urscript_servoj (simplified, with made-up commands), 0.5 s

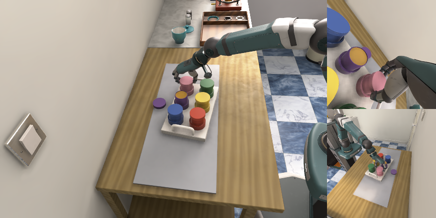R joints 11 24 91 24 -22, 679 -116 101, 4 -24 -97, 99 12 1, 54, tips 13 13 124, 22 81 125, 4 82 125. Torso joints 489. Base. Camera 400 683 806, 32 -62 -72, -92 -37 -10
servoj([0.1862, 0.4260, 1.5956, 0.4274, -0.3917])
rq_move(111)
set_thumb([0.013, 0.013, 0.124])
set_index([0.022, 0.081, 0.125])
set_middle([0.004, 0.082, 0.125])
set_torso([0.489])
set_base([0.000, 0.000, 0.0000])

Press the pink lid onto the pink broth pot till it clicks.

servoj([0.1861, 0.4064, 1.5583, 0.4916, -0.3930])
rq_move(150)
set_thumb([0.017, 0.053, 0.113])
set_index([0.021, 0.054, 0.119])
set_middle([0.005, 0.068, 0.122])
set_base([0.000, 0.000, 0.0002])
